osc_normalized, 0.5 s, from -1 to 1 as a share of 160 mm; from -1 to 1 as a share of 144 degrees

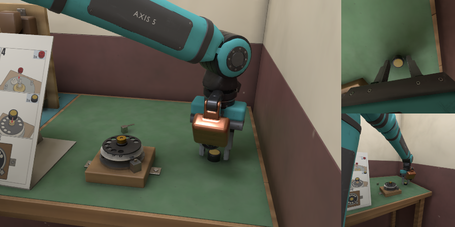R 318 -583 821, 0 0 -100, -34 -94 0, 45. Camera -291 -452 1189, 91 -4 -41, -4 -100 2

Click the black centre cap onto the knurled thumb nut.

[-0.001, -0.004, -0.003, 0.000, 0.000, 0.000, 0.60]
